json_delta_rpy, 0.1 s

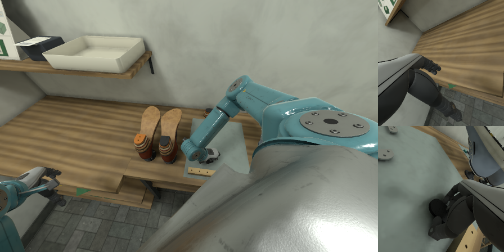R 261 -333 -5, 0 0 -100, -41 -91 0, 21, tips 16 21 106, 17 72 107, 6 44 74. L 482 184 187, 0 0 -100, -100 0 0, 96, tips 15 12 123, 21 -106 124, 4 -106 125. Base. Head -42 49. Camera 108 -52 629, 48 -44 -76, -67 -74 0

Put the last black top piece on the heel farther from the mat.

{"right": {"position": {"x": -0.3, "y": -0.3, "z": 2.0}, "grip": 0.05, "thumb": {"thumb_x": 0.0, "thumb_y": 3.1, "thumb_z": -0.5}, "index": {"index_x": 0.5, "index_y": -2.9, "index_z": -1.0}, "middle": {"middle_x": 0.0, "middle_y": 0.0, "middle_z": -1.0}}}
